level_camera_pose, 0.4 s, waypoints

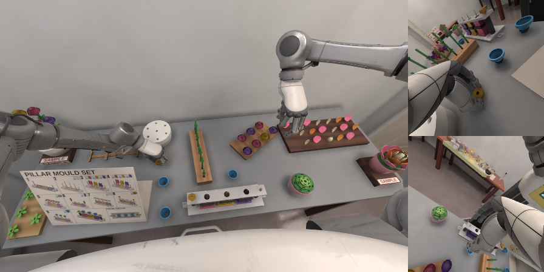R 277 444 355, 0 100 0, 11 0 -99, 58, tips 13 14 134, 26 88 136, 7 88 135, -11 44 71. L -231 766 369, 0 100 1, -99 0 15, 26, tips 15 -28 134, 26 -70 136, 7 -70 135, -11 -44 71. Base. Head -6 55. Camera 785, 0 82 57, 100 0 0
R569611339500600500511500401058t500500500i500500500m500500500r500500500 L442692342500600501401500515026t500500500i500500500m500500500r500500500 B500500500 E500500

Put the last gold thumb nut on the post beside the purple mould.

Rt499499500 L442692342500600501401500515009t501489498i499506499m500503499r500500497
